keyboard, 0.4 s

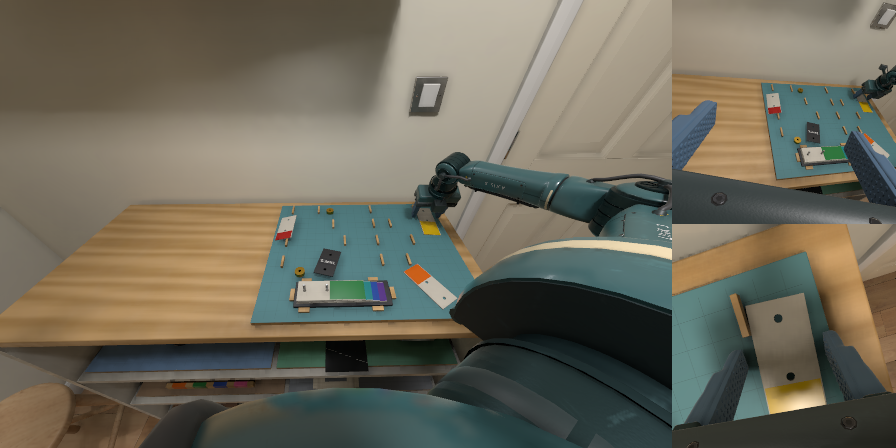R 292 440 577, 4 93 36, 100 -2 -6, 65. L -276 45 117, 25 41 88, 96 -3 -26, 110. Base. Head -31 40. Camera 467, 0 64 77, 100 0 0

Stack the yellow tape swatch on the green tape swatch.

R> d1 x27
